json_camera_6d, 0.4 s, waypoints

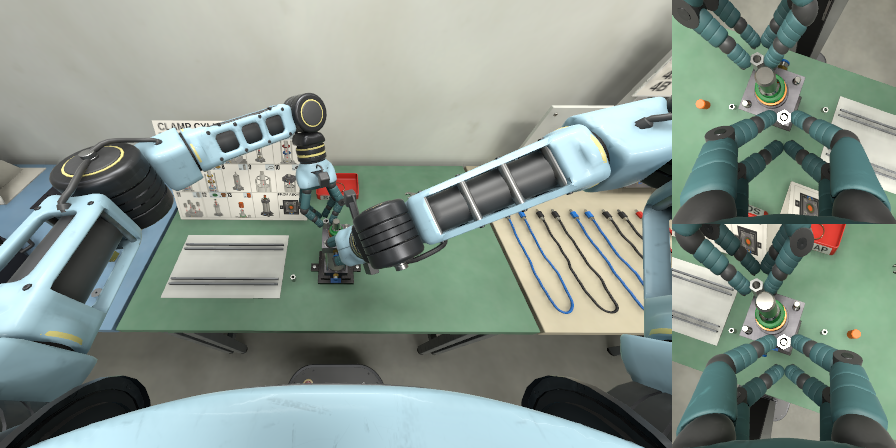R 29 50 490, -15 17 97, 95 -26 19, 13, tips 18 -15 130, 19 14 130, -19 8 128, -19 -8 129. L -29 -16 540, 14 87 48, -95 26 -19, 12, tips 19 14 130, 19 -15 130, -19 -8 129, -19 8 129. Base. Head 0 54. Camera 620, 0 -58 -81
{"right": {"position": [0.029, 0.050, 0.490], "rotation": [-0.290, -0.949, 0.124, 0.946, -0.264, 0.189], "gripper": 0.013, "thumb": [0.018, -0.015, 0.130], "index": [0.019, 0.014, 0.130], "middle": [-0.019, 0.008, 0.128], "ring": [-0.019, -0.008, 0.129]}, "left": {"position": [-0.029, -0.016, 0.540], "rotation": [0.291, 0.424, -0.858, -0.946, 0.262, -0.191], "gripper": 0.012, "thumb": [0.019, 0.014, 0.130], "index": [0.019, -0.015, 0.130], "middle": [-0.019, -0.008, 0.129], "ring": [-0.019, 0.008, 0.129]}, "base": [0.000, 0.000, 0.000], "head": [0.000, 0.948]}

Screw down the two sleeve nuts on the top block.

{"right": {"position": [0.042, 0.041, 0.497], "rotation": [-0.846, -0.496, -0.195, 0.323, -0.769, 0.551], "gripper": 0.020, "thumb": [0.018, -0.018, 0.131], "index": [0.019, 0.018, 0.131], "middle": [-0.019, 0.018, 0.130], "ring": [-0.019, -0.018, 0.131]}, "left": {"position": [-0.041, -0.006, 0.533], "rotation": [0.844, -0.023, -0.535, -0.327, 0.770, -0.548], "gripper": 0.023, "thumb": [0.019, 0.020, 0.131], "index": [0.019, -0.020, 0.131], "middle": [-0.019, -0.019, 0.131], "ring": [-0.019, 0.019, 0.131]}, "base": [0.000, 0.000, 0.000], "head": [0.000, 0.947]}
